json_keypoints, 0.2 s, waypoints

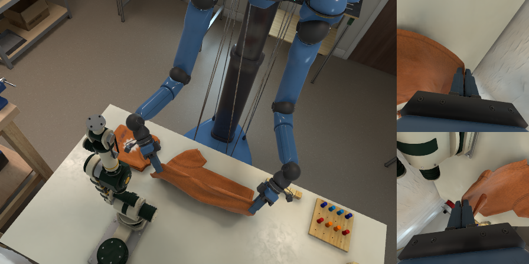R 620 -162 972, 41 66 -63, -68 -23 -69, 6. L 628 257 960, 65 -36 -66, 74 14 65, 7. Base. Camera 1089 83 2103, -53 -12 -84, -36 93 9
{"right": {"points": [570.8, -241.2, 1047.6, 629.1, -159.1, 981.1, 611.2, -165.2, 963.0]}, "left": {"points": [549.8, 300.8, 1039.3, 638.2, 259.1, 968.4, 618.0, 255.4, 950.7]}, "base": [0.0, 0.0, 0.000]}

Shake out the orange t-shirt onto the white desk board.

{"right": {"points": [588.7, -238.0, 1032.0, 644.8, -159.5, 959.9, 631.7, -165.5, 946.0]}, "left": {"points": [568.6, 297.3, 1024.0, 656.2, 260.0, 949.7, 635.7, 256.3, 932.3]}, "base": [-0.1, 0.0, 0.000]}
